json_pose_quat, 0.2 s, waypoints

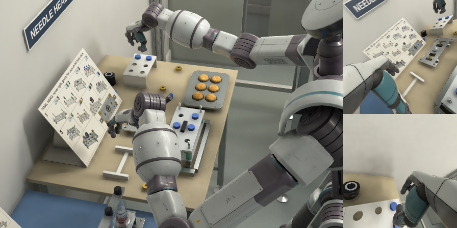R 912 -578 124, 3 -3 -100, 86 -51 4, 21, tips 24 29 133, 26 87 135, 9 54 93. L 656 52 164, 0 0 -100, -96 27 0, 119, tips 22 14 152, 30 -130 153, 6 -130 155. Base. Camera 41 1201 1349, 28 -72 -64, -94 -35 -3
{"right": {"position": [0.912, -0.578, 0.124], "rotation": [0.021, 0.870, 0.493, 0.008], "gripper": 0.021, "thumb": [0.024, 0.029, 0.133], "index": [0.026, 0.087, 0.135], "middle": [0.009, 0.054, 0.093]}, "left": {"position": [0.656, 0.052, 0.164], "rotation": [0.003, -0.602, 0.798, 0.001], "gripper": 0.119, "thumb": [0.022, 0.014, 0.152], "index": [0.030, -0.130, 0.153], "middle": [0.006, -0.130, 0.155]}, "base": [0.000, 0.000, 0.000]}

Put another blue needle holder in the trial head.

{"right": {"position": [0.910, -0.584, 0.098], "rotation": [0.021, 0.890, 0.455, 0.007], "thumb": [0.024, 0.030, 0.133], "middle": [0.009, 0.055, 0.092]}, "left": {"index": [0.030, -0.130, 0.154], "middle": [0.006, -0.131, 0.155]}}
